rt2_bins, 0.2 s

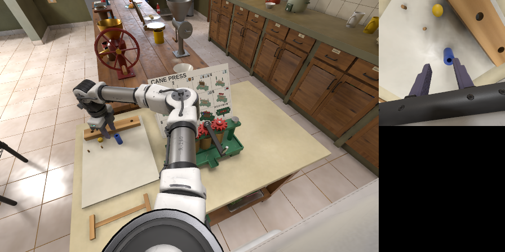R 811 128 112, 0 1 -100, 87 -50 0, 40. Base. Head -22 49. Camera 243 -29 685, 61 -25 -75, -37 -93 0

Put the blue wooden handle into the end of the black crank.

0 134 122 118 128 128 132 161 128 128 128 128 128
